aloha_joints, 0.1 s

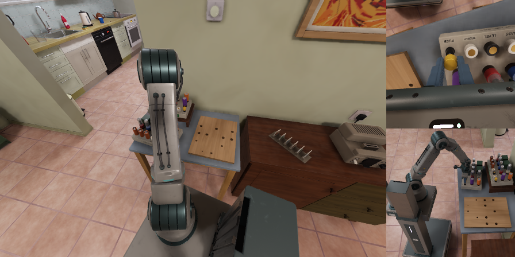R joints 64 32 10 120 -11 30 -136, 305 -356 106, -1 0 -100, 100 1 -1, 22. Torso joints 541. Base. Head -67 47. Camera -45 77 772, 27 -63 -73, -92 -40 0
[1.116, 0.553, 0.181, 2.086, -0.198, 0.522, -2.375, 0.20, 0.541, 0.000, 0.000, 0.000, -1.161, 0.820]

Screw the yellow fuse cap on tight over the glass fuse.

[1.086, 0.579, 0.144, 2.090, -0.177, 0.487, -2.393, 0.00, 0.541, 0.000, 0.000, 0.000, -1.160, 0.820]
